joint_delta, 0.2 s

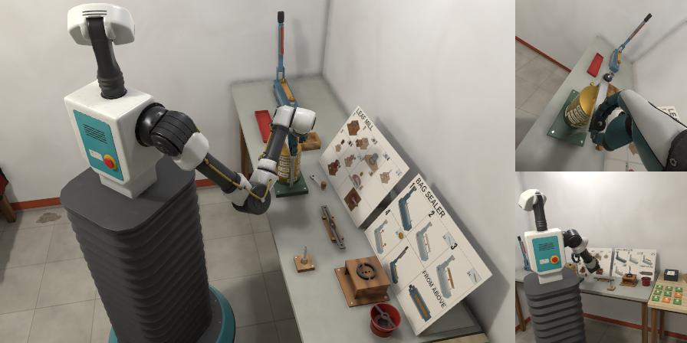R joints 20 29 107 47 -91 -20, 496 -305 222, 0 -2 -100, 82 57 -1, 27, tips 15 26 124, 24 67 126, 7 68 125, -10 41 66, -21 39 60. Torso joints 429. Base. Camera -682 -882 1215, 65 40 -65, 53 -85 0

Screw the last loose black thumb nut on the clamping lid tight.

R540520440612463355483t500502500i500496500m500497500r500500500l500500500 B500500500
